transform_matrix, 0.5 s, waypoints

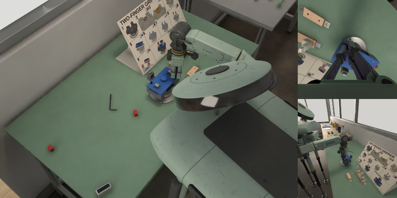R 517 -247 116, 0 0 -100, -67 74 0, 4. Base. Camera -106 454 1173, 45 -39 -80, -65 -76 0
matrix: -0.743 -0.669 -0.004 0.517 -0.669 0.743 0.000 -0.247 0.003 0.003 -1.000 0.116; gripper: 0.004
base: 0.000 0.000 0.000

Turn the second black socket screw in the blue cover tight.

matrix: -0.591 -0.806 -0.004 0.519 -0.806 0.591 -0.001 -0.246 0.004 0.003 -1.000 0.116; gripper: 0.019
base: -0.001 -0.001 0.000
